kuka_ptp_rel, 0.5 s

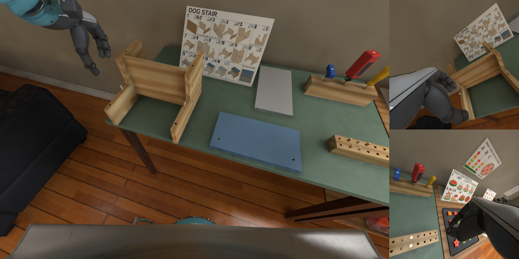R joints 9 77 26 100 46 -101 54, 395 -630 1110, 0 0 -100, 47 -88 0, 0, tips 15 38 124, 16 55 126, 6 45 62. L joints 77 48 -43 118 60 -105 51, 494 245 1137, -1 0 -100, -100 -1 1, 59, tips 16 -9 124, 21 -83 125, 4 -83 125. Torso joints 326. Base. Camera 132 1 1370, 56 1 -83, 2 -100 0

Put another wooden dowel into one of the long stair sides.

R: PTP_REL {A1 0.30, A2 0.57, A3 -0.61, A4 0.74, A5 0.40, A6 -0.42, A7 0.92}
L: PTP_REL {A1 -0.52, A2 0.75, A3 0.38, A4 -0.16, A5 0.25, A6 0.72, A7 -0.56}
L: GRIP(58.6)
SET_base({forward 2.2, left 22.2, turn_left 0.88})
